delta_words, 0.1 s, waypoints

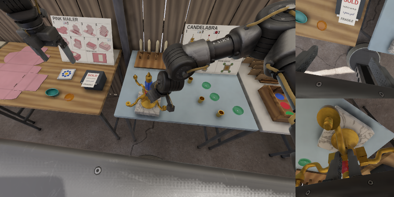R 29 500 331, -22 93 30, -80 0 -60, 14. L -366 322 402, 0 100 0, 99 0 -12, 110. Base. Camera 636, 0 84 54, 100 0 0

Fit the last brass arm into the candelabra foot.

R right 0 tipaway 0 open 12 L right 1 away 1 B500500500
